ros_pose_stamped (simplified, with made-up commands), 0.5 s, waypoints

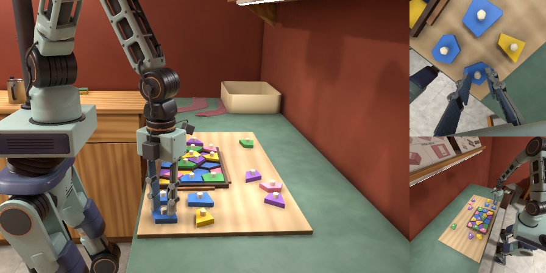R 340 -257 54, 1 0 -100, 85 -52 1, 33. Base. Camera 386 -1007 477, 6 94 -32, 100 -6 2
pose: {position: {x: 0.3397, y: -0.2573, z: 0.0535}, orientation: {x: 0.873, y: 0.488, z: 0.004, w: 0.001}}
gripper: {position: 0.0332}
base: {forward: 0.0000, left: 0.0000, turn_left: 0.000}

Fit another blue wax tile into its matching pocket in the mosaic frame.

pose: {position: {x: 0.3397, y: -0.2573, z: 0.0544}, orientation: {x: 0.874, y: 0.485, z: 0.004, w: 0.002}}
gripper: {position: 0.0088}
base: {forward: 0.0000, left: 0.0001, turn_left: 0.000}
